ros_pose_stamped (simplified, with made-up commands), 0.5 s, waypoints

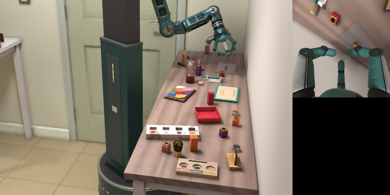R 370 -315 107, 24 -27 -93, 68 73 -4, 30, tips 0 -23 136, 20 12 136, -20 12 137. Base. Camera -1196 -1490 710, 59 70 -41, 77 -64 0
pose: {position: {x: 0.3697, y: -0.3155, z: 0.1067}, orientation: {x: 0.356, y: 0.916, z: -0.086, w: 0.165}}
gripper: {position: 0.0298}
thumb: {thumb_x: 0.0000, thumb_y: -0.0231, thumb_z: 0.1364}
index: {index_x: 0.0199, index_y: 0.0115, index_z: 0.1363}
middle: {middle_x: -0.0204, middle_y: 0.0117, middle_z: 0.1367}
base: {forward: 0.0000, left: 0.0000, turn_left: 0.000}

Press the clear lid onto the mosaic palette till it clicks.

pose: {position: {x: 0.4153, y: -0.2821, z: 0.0611}, orientation: {x: 0.250, y: 0.968, z: -0.010, w: 0.022}}
thumb: {thumb_x: 0.0000, thumb_y: -0.0231, thumb_z: 0.1365}
index: {index_x: 0.0205, index_y: 0.0117, index_z: 0.1370}
middle: {middle_x: -0.0206, middle_y: 0.0118, middle_z: 0.1368}
